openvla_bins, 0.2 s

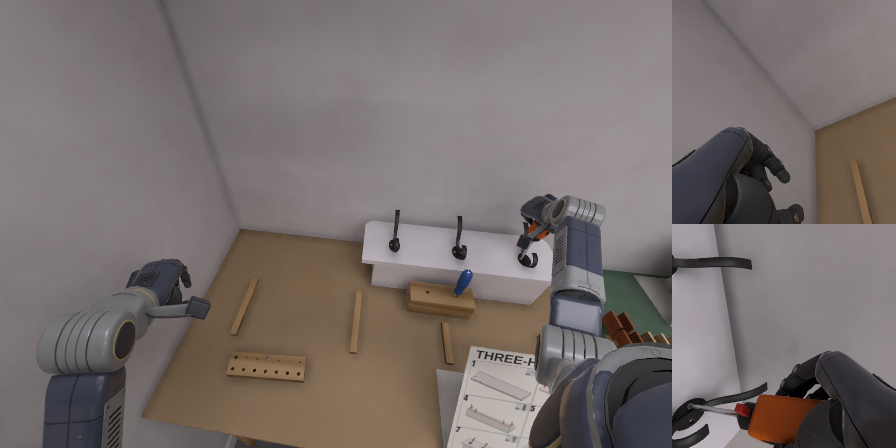R 570 6 799, 61 44 66, -28 -67 69, 35, tips 2 19 123, 21 68 124, 5 71 124, -13 67 122, -27 67 109. L -293 135 558, -5 50 87, 20 86 -48, 13, tips 15 -27 124, 15 -67 126, 6 -43 74, -10 -41 66, -22 -39 60. Base. Camera 1707, 0 -70 -71

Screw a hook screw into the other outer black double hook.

128 128 128 128 128 128 54 128 128 128 128 128 128 128 128 128 128 128 128 128 128 128 128 128 128 128 128 128 36 128 128 128 128 128 128 128 128 128 128 128 128 128 128 128 128 128 128
